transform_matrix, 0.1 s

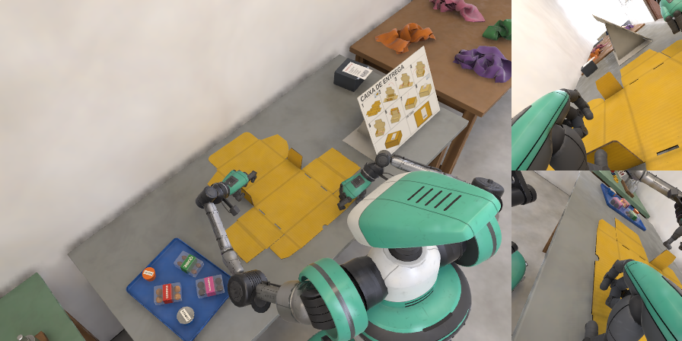R 414 -142 20, 0 13 -99, -1 99 13, 30, tips 16 16 107, 16 78 108, 6 44 74, -10 40 66, -21 39 59. L 627 161 86, 16 -39 -90, -33 84 -43, 28, tips 15 -17 106, 16 -78 107, 6 -43 74, -10 -39 66, -22 -39 60. Base. Camera -263 486 1378, 58 -23 -78, -46 -89 -7
right matrix: -1.000 -0.013 0.001 0.414 -0.012 0.992 0.128 -0.142 -0.002 0.128 -0.992 0.020; gripper: 0.030; thumb: 0.016 0.016 0.107; index: 0.016 0.078 0.108; middle: 0.006 0.044 0.074; ring: -0.010 0.040 0.066; little: -0.021 0.039 0.059
left matrix: -0.931 -0.326 0.164 0.627 -0.365 0.844 -0.394 0.161 -0.010 -0.427 -0.904 0.086; gripper: 0.028; thumb: 0.015 -0.017 0.106; index: 0.016 -0.078 0.107; middle: 0.006 -0.043 0.074; ring: -0.010 -0.039 0.066; little: -0.022 -0.039 0.060
base: 0.000 0.000 0.000

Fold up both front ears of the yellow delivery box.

right matrix: -0.998 -0.055 -0.013 0.430 -0.056 0.990 0.126 -0.154 0.006 0.126 -0.992 0.019; thumb: 0.016 0.016 0.106
left matrix: -0.935 -0.333 0.126 0.582 -0.356 0.881 -0.312 0.182 -0.007 -0.337 -0.942 0.091; thumb: 0.016 -0.017 0.106; index: 0.016 -0.078 0.108; middle: 0.007 -0.043 0.074; ring: -0.010 -0.040 0.066; little: -0.021 -0.039 0.060
